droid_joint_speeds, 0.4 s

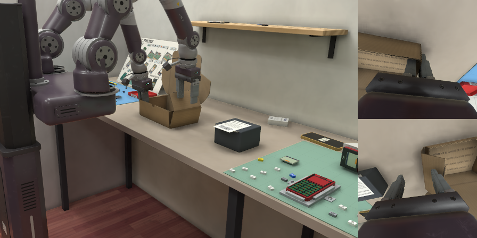R joints -3 23 21 101 6 31 -1, 454 -157 982, 6 6 -100, 2 100 6, 70. L joints -13 36 18 108 -8 9 18, 440 109 894, 14 -1 -99, 4 100 0, 13. Torso joints 750. Base. Camera -415 -1129 1306, 62 72 -30, 77 -64 2

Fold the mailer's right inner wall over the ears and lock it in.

[-0.34, 0.02, 0.16, 0.10, -0.39, -0.44, 0.70, 0.25, 0.00, 0.00, 0.00, 0.00, 0.00, 0.00, 0.00, 0.90, 0.000, 0.000, 0.000, 0.000]
